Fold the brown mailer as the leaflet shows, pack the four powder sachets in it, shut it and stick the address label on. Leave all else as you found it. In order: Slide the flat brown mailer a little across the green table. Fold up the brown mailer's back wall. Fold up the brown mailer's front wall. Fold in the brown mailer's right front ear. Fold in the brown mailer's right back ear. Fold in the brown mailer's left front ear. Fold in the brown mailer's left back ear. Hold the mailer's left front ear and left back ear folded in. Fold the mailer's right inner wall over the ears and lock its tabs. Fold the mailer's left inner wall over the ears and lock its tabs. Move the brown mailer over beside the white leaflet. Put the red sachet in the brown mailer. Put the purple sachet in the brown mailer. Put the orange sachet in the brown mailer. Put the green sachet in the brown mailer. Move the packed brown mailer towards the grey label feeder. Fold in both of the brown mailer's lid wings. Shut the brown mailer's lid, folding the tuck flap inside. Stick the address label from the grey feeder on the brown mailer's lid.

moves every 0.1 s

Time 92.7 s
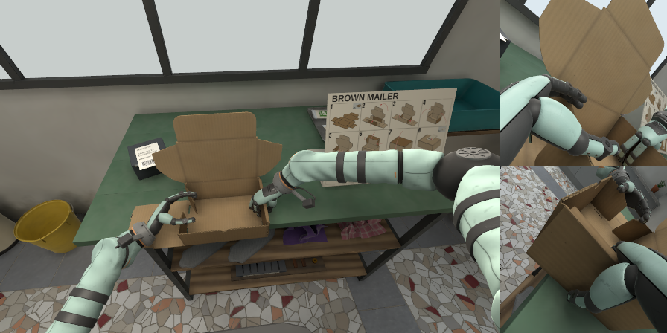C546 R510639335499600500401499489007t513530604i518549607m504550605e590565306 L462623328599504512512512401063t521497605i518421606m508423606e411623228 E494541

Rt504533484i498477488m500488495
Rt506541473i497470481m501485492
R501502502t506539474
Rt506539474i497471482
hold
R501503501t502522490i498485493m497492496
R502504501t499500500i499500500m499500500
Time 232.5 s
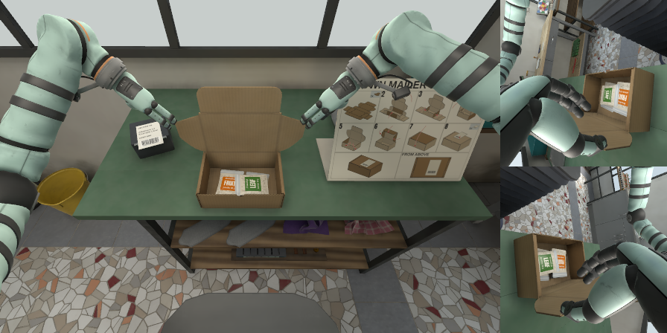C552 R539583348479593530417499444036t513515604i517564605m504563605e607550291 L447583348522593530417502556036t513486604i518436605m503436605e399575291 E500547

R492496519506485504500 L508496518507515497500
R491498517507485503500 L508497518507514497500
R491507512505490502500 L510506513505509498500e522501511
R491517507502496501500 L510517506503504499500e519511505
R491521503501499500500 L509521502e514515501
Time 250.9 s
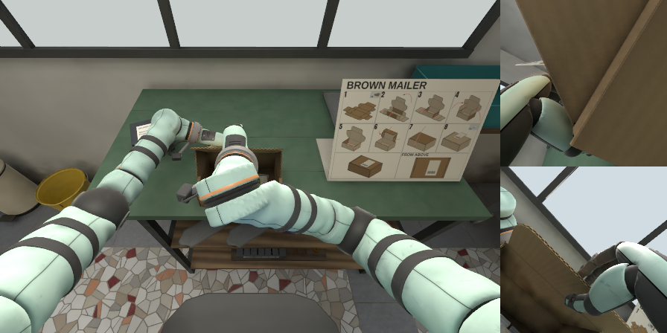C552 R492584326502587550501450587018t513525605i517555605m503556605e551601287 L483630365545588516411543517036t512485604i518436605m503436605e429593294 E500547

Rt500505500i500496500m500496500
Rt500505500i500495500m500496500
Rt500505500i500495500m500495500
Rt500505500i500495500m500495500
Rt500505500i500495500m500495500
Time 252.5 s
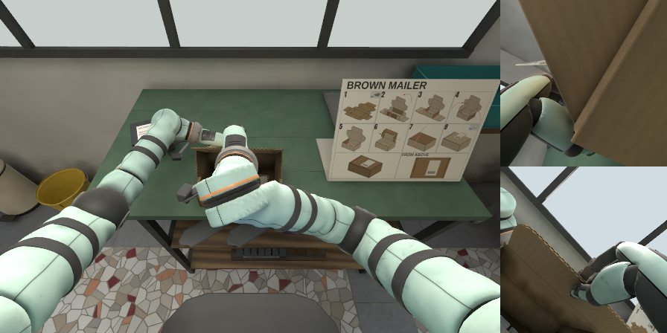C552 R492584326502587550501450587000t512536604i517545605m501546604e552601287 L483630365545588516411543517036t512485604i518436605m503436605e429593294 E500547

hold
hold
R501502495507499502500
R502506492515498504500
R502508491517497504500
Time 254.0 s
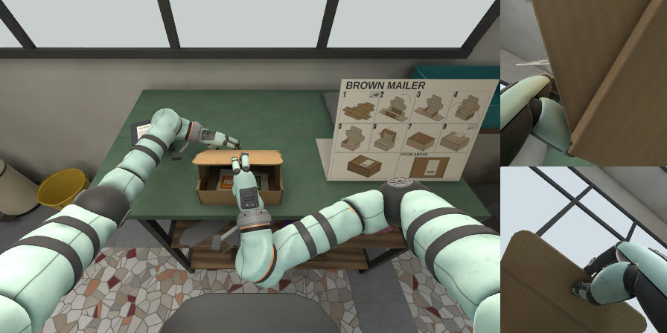C552 R493592323480529594500405530000t513539603i517547606m501547605e572588297 L483630366545588516411543517035t512485604i516438605m503436605e430592296 E500547

R500513513516494501500 Li502497501
R499513514516494500500 Lt501501501
R499514515516495499500t504532476e500504498 Li504496501
R499515516516495499500e500509495 Li504496500
R499513514514495499500e498509495 Lt501499500
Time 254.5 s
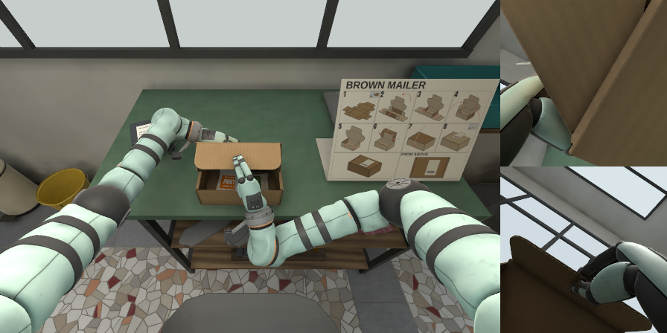C552 R493596327470497595500400497000t514540603i519549606m508550606e572589296 L483630366545588515411543516037t513486605i517437606m503436605e430592295 E500547

R499508508508497499500t505535474i497471484
Li502497500
hold
hold
hold
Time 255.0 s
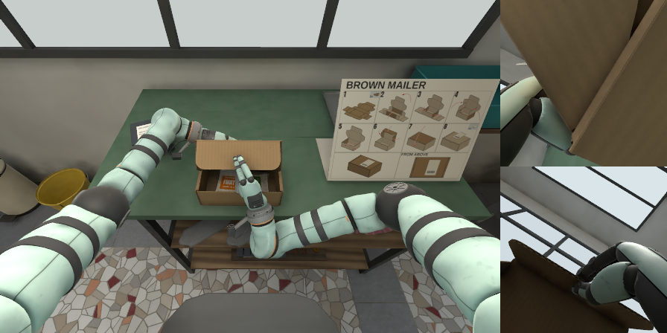C552 R493598329467485593500401485000t514539603i518548606m508550606e572591295 L483630366545588516411543516036t513485605i518436605m503436605e429592295 E500547

R499498498493501499500t504529482i498478489m496486494
R498495492488502499500t501511495i499492497m498495498 Lt500500499
R498496487485503500500t500499500i500501500m501500500
R499497483484504500500t501499500m502502500 Lt499500500
R499494480483504499500t501499500i500502500m501503500 Li501499500
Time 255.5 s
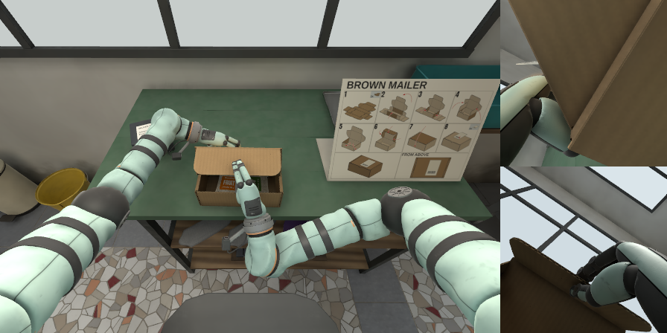C552 R493597322473508596500400508002t513537604i518551606m508552606e574592293 L483630365545588516411543517037t513485604i519434605m503436605e429592294 E500547

R499490480482504499500t501498500i500502500m501502500e500507495
R499486482482504500500t500492500i500505499m500505500e498507495 Li500501500
R499480485482505499500t499485501i500509499m500510500e496507495 Li499502500
R500474492482505499500t499481500i500513499m499512499e493506496 Li498502500
R500470498483504499500t499479501i500515500m497516500e490505498
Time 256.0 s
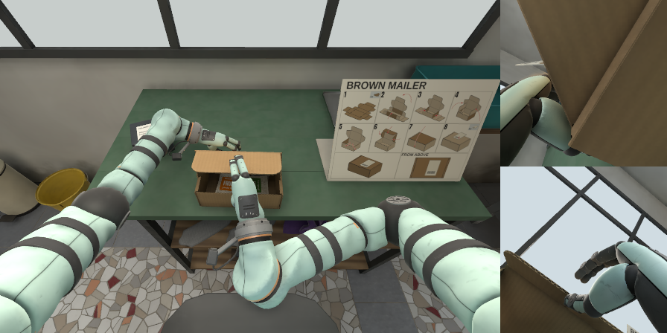C552 R492588315481542589500409542029t513521604i518562605m508564606e572596290 L483630365545588516411543517037t512485605i518435605m503436605e429592294 E500547

R500471505483504498500t500484500i499511500m497512500e487505499 Li499501500
R499473510482504498500t500490500m497506500e482505498
R499478516482505497500m498500500
R500485520483505496500
R500498520484505496500
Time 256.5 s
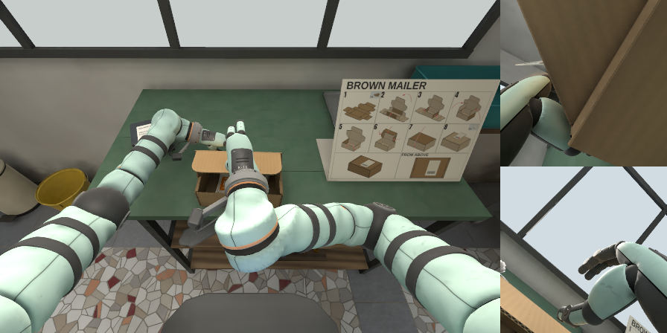C552 R492578323491570570500429571050t513508604i518570605m504571606e562600289 L484630365545588516411543517036t512485605i518436605m503436605e430592294 E500547

R500509519485505496500m499499499
R500513513486503497500e488505496
R500513506486502498500e488506494
R500512502486502498500e486507492
R500512502486501498500
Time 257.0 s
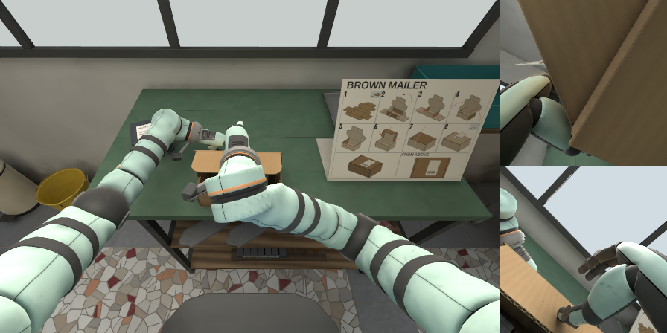C552 R492586328498588548501452588049t513508604i518570605m503570605e553604285 L483630365545588516411543517036t512485605i518436605m503436605e429593294 E500547

R500512502486501498500
R501513502488501498500
R501517498496501499500
R501521495504501500500
R502521496507500500500
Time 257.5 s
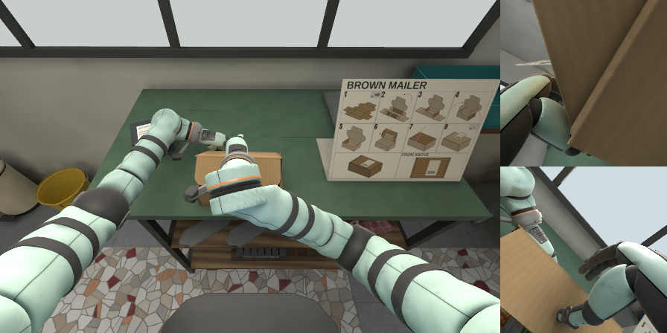C552 R492595327501592538501462592051t513507604i518570605m503570605e552607281 L484630365545588516411543517036t512485605i518436605m503436605e430593294 E500547

R502520499507500500500t500501500e525496507
R501517503
R501514507500500500500
R500512509495500500500t499503500
R500511510493500500500t500504500
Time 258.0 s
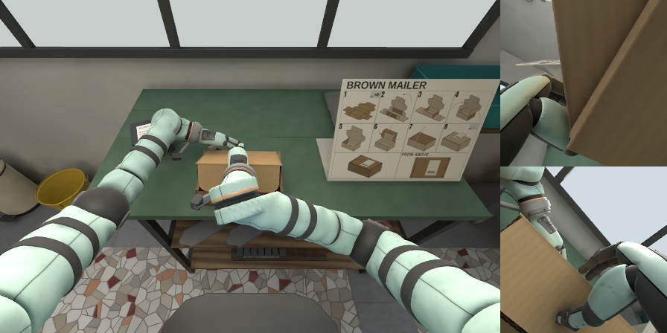C552 R492604330501591540501460591053t512505604i518570605m503570605e559606283 L483630365545588516411543517036t512485605i517436605m503436605e430592295 E500547

R501510509493500500500t500505500 Lt501500500
R501509507495500501500t501506501 Li501499500
R501508504500500501500
R501507501504500500500t501506501
R501506498506500500500t501506500
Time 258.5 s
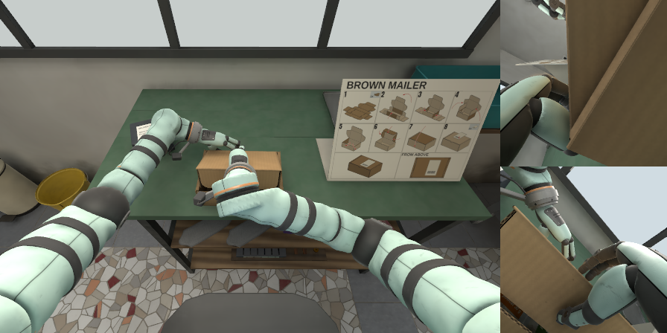C552 R492610332501593537501463593051t512506605i518570605m503570605e560606283 L483630365545588516411543517036t513485605i518436605m503436605e430592294 E500547

R501505496508500500500t501506500
R501505493510500500500t501506500e510498502
R501504491510500500500
R500501493501499500500
R500499496491500500500
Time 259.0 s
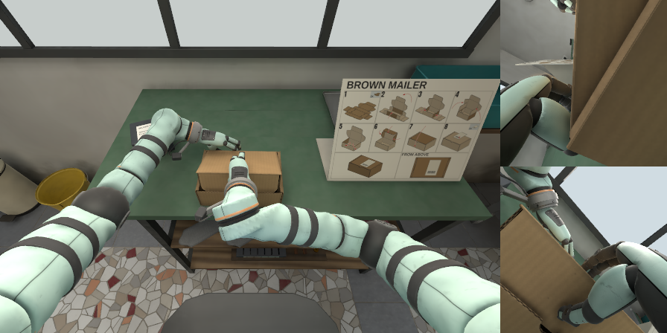C552 R492612329501590544501456590050t513509605i518572605m503572605e563606282 L483630365545588516411543517036t513485605i518436605m503436605e429592294 E500547

R500497497487500500500
R500498496486500500500m501498501
R500502494489500500500t500502499i500497500
R500506493494500500500t500498500m501497501
R501509494t499496500i501497500m500496500
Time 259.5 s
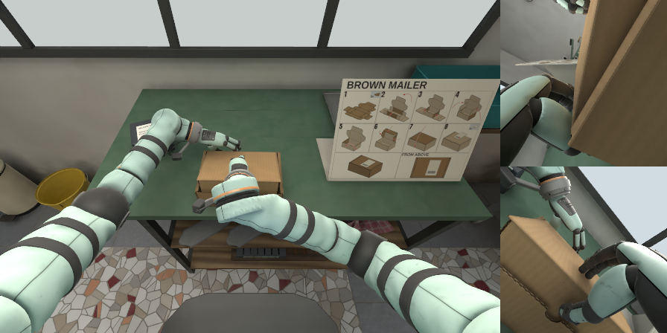C552 R492614326501596526501474596048t513511605i518571605m504573606e558610278 L484630365545588516411543517037t513485605i518436605m503436605e429593294 E500547

R501510495e506500500
R501511496i500498500m500495499e507499501
R501511496i500498500e506500500
R501511496499500501500t500499500i500499500m500495499e505500499
R501510498i500501500
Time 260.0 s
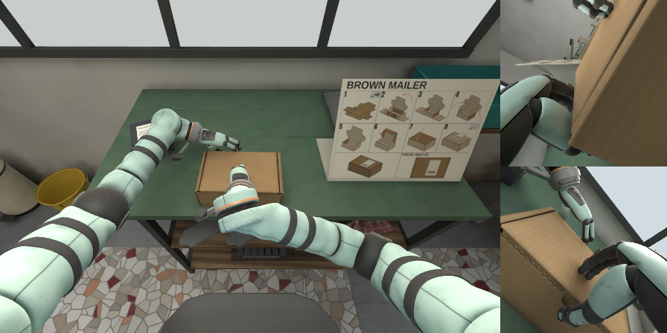C552 R492620325500597526501474597049t513508605i518569605m504571605e561610278 L483630365545588516411543517037t513485605i518436605m503436605e429593294 E500547

R500506499
R500500499m499497500
R500487498
R502475499500499500500
R511474502500494500500m500502500e510493509
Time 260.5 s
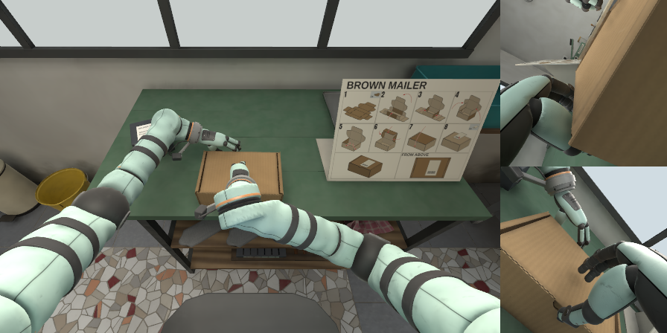C552 R493616325500597526500474597048t513508605i518570605m503568605e560610277 L484630365545588516411543517037t513485605i518436605m503436605e429592294 E500547

R521478505499488500500
R527480507499484500500m500503500
R529481507499483500500
R529481507499483500500
R526482506499484500500e545473506
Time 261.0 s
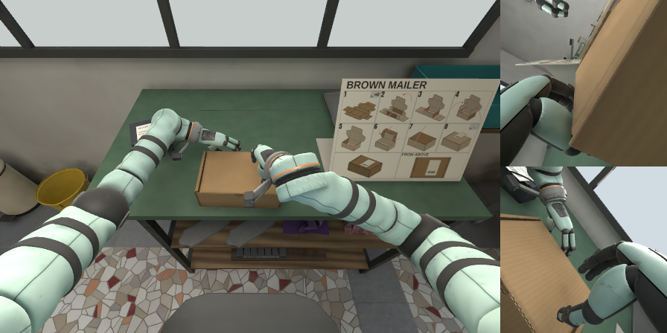C552 R507605329493597523470476592050t513508605i518570605m503571605e581601283 L483630365545588516411543517037t513485605i518436605m503436605e429593294 E500547

R516488503500490500500
hold
hold
hold
hold
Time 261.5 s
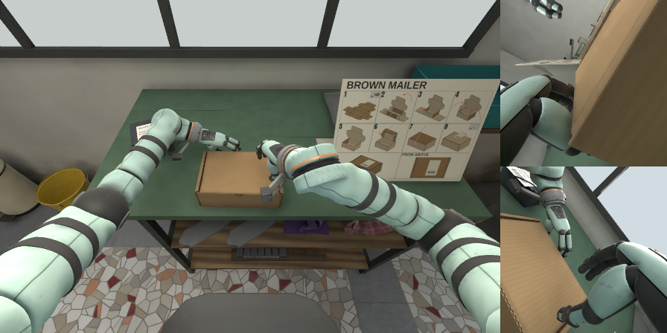C552 R510603330491597523465476590050t513508605i518570605m503571605e589596284 L483630365545588516411543517037t513485605i518436605m503436605e429593294 E500547

R513497503499492499500t500502500i500497500m500498500 L500486503
R526496507498484498500t500508500i500491500m500492500 L500472506
R531495508498482499500t500511500i500488500m500488500 L501460504
R531495508498482499500t500511500i500488500m500488500 L500454501501500501500
R529495507498481499500t500511500i500488500m500488500 L496463497506502502500
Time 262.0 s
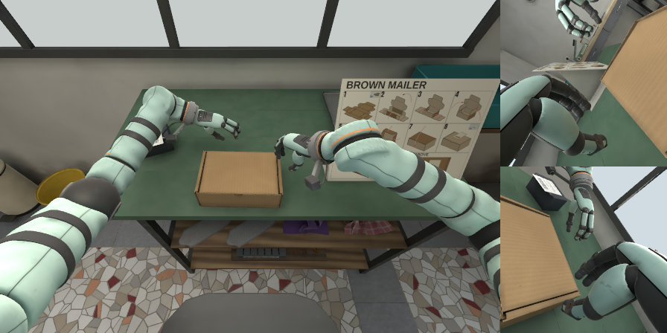C552 R523602333489598516439480577027t513519605i518558605m503558605e605587279 L483612367544588518411541518037t513485605i518436605m503436605e426588296 E500547

R528495508498481499500t500511500i500495500m500495500 L491478493512505503500
R528496509498482499500t500505500i500495500m500495500 L488486492515506504500
R526497509498482499500t500504500m500497500 L489488492516506505500
R519500511498482498500t501507497i499494498m501497499 L489489492516507505500
R511503513499482497500t500502500i500499500m500498500 L489489492516507506500
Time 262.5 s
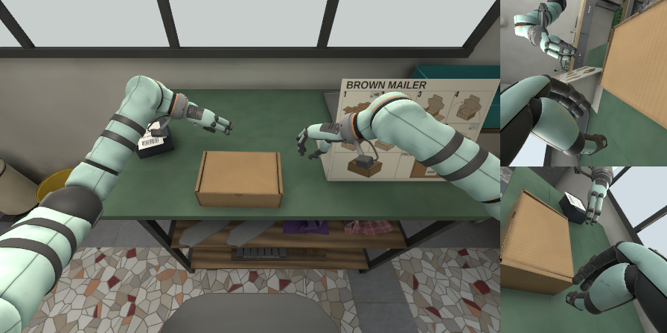C552 R537601339487599508416484551008t513529604i518549605m503551605e615577275 L477605364539584539411524538037t513485605i518436605m503436605e418590293 E500547

R507505514499481496500e488501514 L488492494513505508500
R506506514498481496500 L486494495510502511500
R506506514499482496500t500499500 L486497496507500514500
R506505512499483496500 L486498496505500516500
R504502506499490498500 L486498496505499517500i499501500
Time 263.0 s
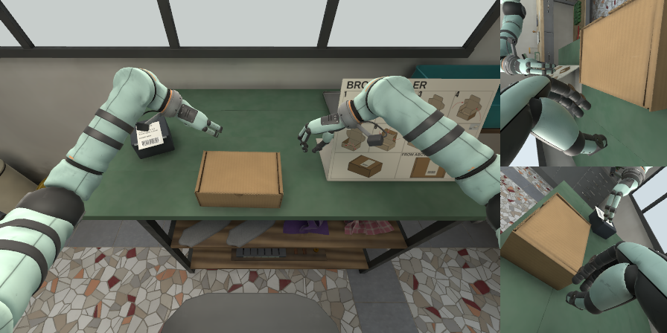C552 R540605346491600502403491523010t513528605i518551606m503551605e608576283 L470603362522583551410498543037t513485605i518436605m503436605e411588291 E500547

R501500501500497499500 L486499497506499518500
L486499496505499518500
L486498496505498517500
L486499497505499517500
L485499497505499517500
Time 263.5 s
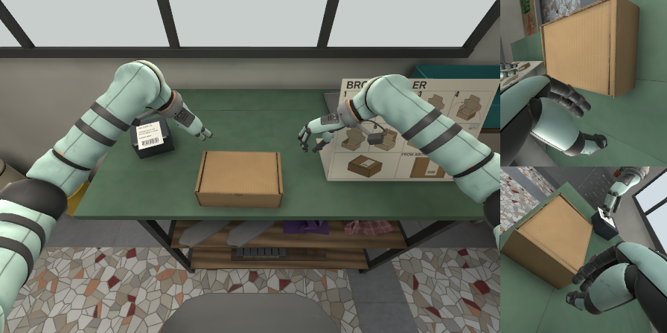C552 R541605347492600502402492520010t513528604i518551606m503551605e607576284 L461604362492580560415463539036t513485605i517436605m503436605e406582292 E500547

L485499497505498517500
L486500497505498517500
L486500497505499517500
L486500496505499518500
L486500496505499518500
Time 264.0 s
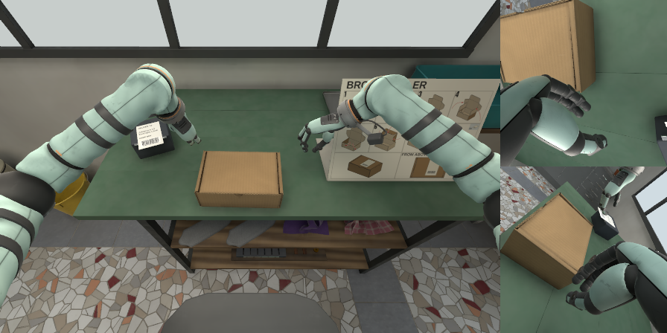C552 R541605347492600502402492520010t513528604i518551606m503551605e607576284 L451604361464564567434431530036t513485605i517436605m503436605e403578293 E500547

L485500497505498517500
L485500497506498517500
L485501497506499517500
L484503497505499517500
L481506497505498517500
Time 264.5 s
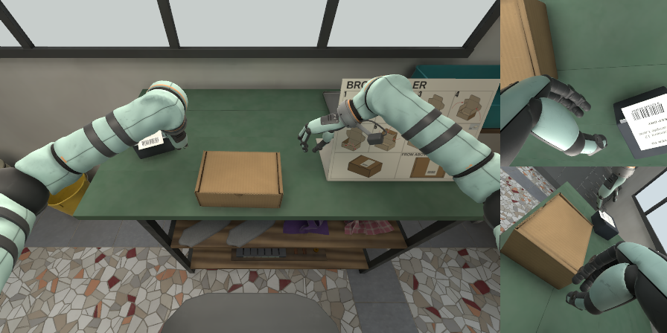C552 R541605347492600502402492520010t513528604i518551606m503551605e607576284 L442605360444541572460411520036t513485605i517436605m503436605e402576293 E500547

L478512496505498518500e499509495
L475517496505498518500
L473519496506499517500
L474519496505499516500
L484511497503499510500
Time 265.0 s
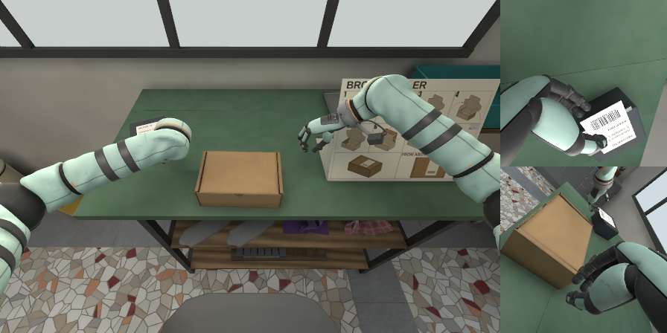C552 R541605347492600502402492520011t513528604i518551606m503551605e607576284 L429613359434517573488401511036t513485605i517436605m503436605e399581288 E500547

R500498499
hold
hold
L494514503500501500500
L488528508
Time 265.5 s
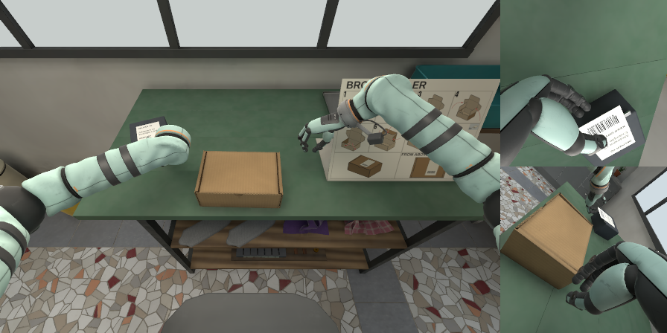C552 R540605347492600502402492520011t513528604i518551606m503551605e607576284 L427617359434514573491401510036t513485605i517436605m503436605e399582288 E500547

L487520511
L489507511
L491501512
L492499511
L495499506
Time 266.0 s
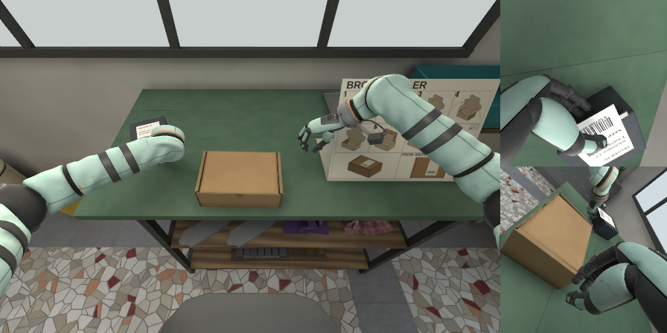C552 R541605347492600502402492520011t513528604i518551606m503551605e607576284 L421623366434514574491401510036t513485605i517436605m503436605e399581288 E500547

hold
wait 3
Lt500497500i500503500m500502500
Lt500495500i500505500m500505500
Li500505500
Lt499495500i500505500m500505500
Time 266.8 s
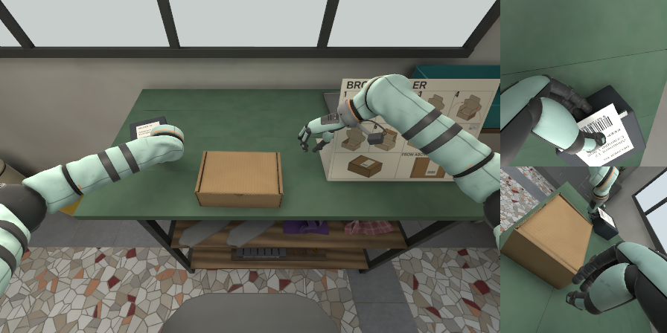C552 R541605347492600502402492520011t513528604i518551606m503551605e607576284 L420623367434514574491401510028t513481605i517441605m503440605e399581288 E500547

Lt499496500i500505500m500505500
Lt500495500i501505500m500505500
Lt500495500i501506500m500505500
Lt500495500i500506500m500505500
Lt500495500i500506500m500505500
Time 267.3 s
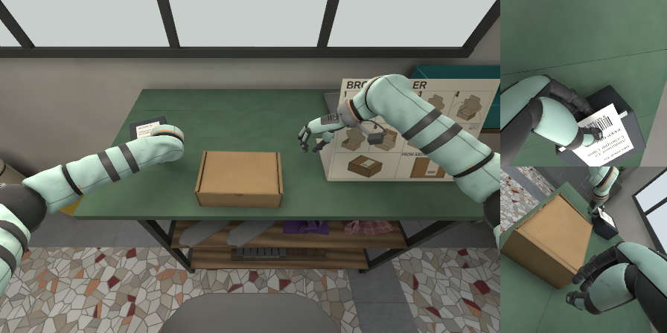C552 R541605347492600502402492520011t513528604i518551606m503551605e607576284 L420623367434514574491401510014t513475605i518449606m503447605e399581288 E500547

Lt500495500i500506500m500505500
Lt500495500i500506500m500505500
Lt500495500i500506500m500505500
Lt500495500m500505500
Lt500494500i500503499m500505500
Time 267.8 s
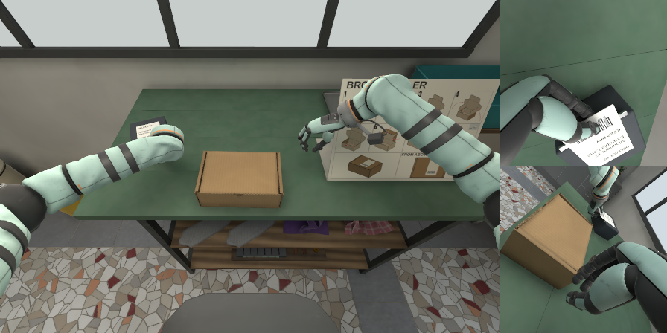C552 R541605347492600502402492520011t513528604i518551606m503551605e607576284 L421623367434514574491401510000t513468605i518456606m503454605e399581288 E500547

Lt500492497i499507497m500502499
Lt503477489i498517492m501506496
Lt505465477i497525485m501511493
Lt506463474i497528483m501512493
Li497529482m500512493
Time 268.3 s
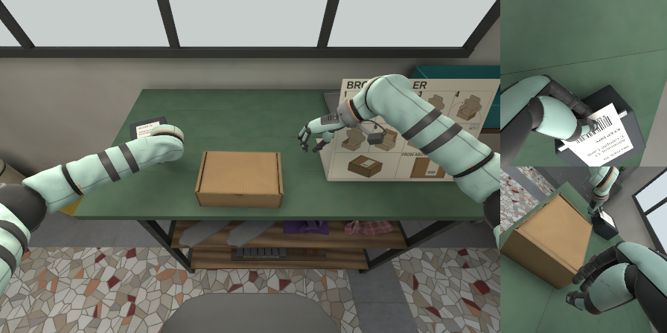C552 R541605347492600502402492520011t513528604i518551606m503551605e607576284 L420623367434514574491401510000t513464604i518458605m504457604e399581288 E500547

hold
Lm501513492
hold
hold
L502493495
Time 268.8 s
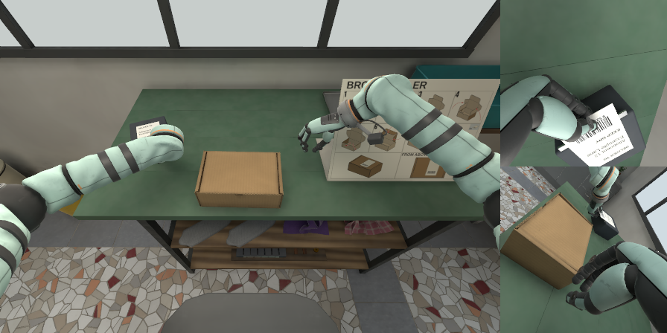C552 R541605347492600502402492520011t513528604i518551606m503551605e607576284 L420623367434514574490401510000t513464603i518458605m503457604e399581288 E500547

L505485490
L513475481
L520468475500501500500
L527469474500502500500
L533476475500502500500
